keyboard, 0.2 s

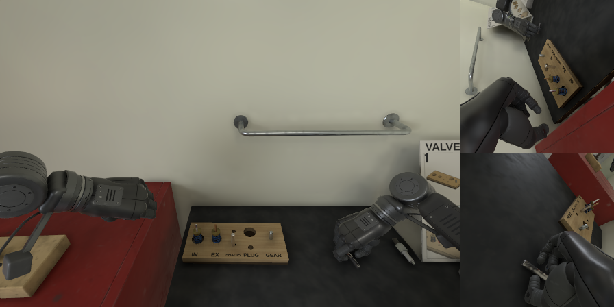R 296 502 349, -2 100 7, -98 0 -21, 11, tips 18 29 107, 18 66 108, 6 44 74, -10 40 66, -22 39 59. L -201 336 340, -4 82 57, -100 0 -6, 9, tips 15 -30 124, 15 -64 126, 7 -44 74, -10 -40 66, -21 -39 60. Base. Head 9 20. Camera 503, -1 48 88, 100 2 0

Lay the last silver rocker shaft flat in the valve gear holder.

R> f1 L> x1
